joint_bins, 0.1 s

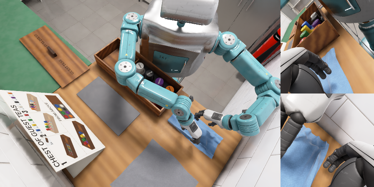R joints 105 -5 -89 71 76 -57 23, 552 169 60, -1 -1 -100, 55 83 -1, 48, tips 15 16 124, 21 78 125, 4 79 125. L joints 84 59 -62 101 116 -88 -67, 466 242 58, 0 0 -100, 33 94 0, 48, tips 15 -15 124, 21 -78 125, 4 -78 125. Torso joints 172. Base. Camera 775 -49 844, -43 -8 -90, -25 97 3

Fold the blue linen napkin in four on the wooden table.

125 124 128 123 129 130 122 127 128 128 128 128 128 128 128 128 128 128 123 127 124 126 125 122 128 128 128 128 128 128 128 128 128 128 128 128 128 128
